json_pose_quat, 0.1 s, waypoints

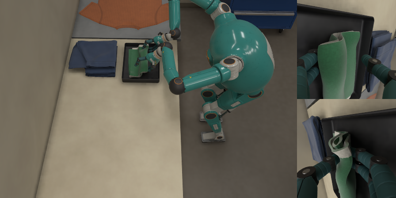R 574 -97 56, 80 0 -60, -60 0 -80, 6, tips 0 -17 146, 12 6 147, -12 6 148. L 600 75 65, 66 1 -75, 75 -1 66, 54, tips 0 36 146, 12 -35 147, -12 -36 146. Base. Camera 531 1459 1651, 1 -58 -81, -100 -2 0
{"right": {"position": [0.574, -0.097, 0.056], "rotation": [0.316, -0.633, 0.633, -0.315], "gripper": 0.006, "thumb": [0.000, -0.017, 0.146], "index": [0.012, 0.006, 0.147], "middle": [-0.012, 0.006, 0.148]}, "left": {"position": [0.600, 0.075, 0.065], "rotation": [0.247, 0.664, 0.658, 0.254], "gripper": 0.054, "thumb": [0.000, 0.036, 0.146], "index": [0.012, -0.035, 0.147], "middle": [-0.012, -0.036, 0.146]}, "base": [0.000, 0.000, 0.000]}

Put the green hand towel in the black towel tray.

{"right": {"position": [0.573, -0.097, 0.053], "rotation": [0.302, -0.640, 0.638, -0.304], "gripper": 0.000, "thumb": [0.000, -0.004, 0.142], "index": [0.012, -0.003, 0.143], "middle": [-0.012, -0.004, 0.143]}, "left": {"position": [0.604, 0.075, 0.059], "rotation": [0.198, 0.681, 0.675, 0.203]}}
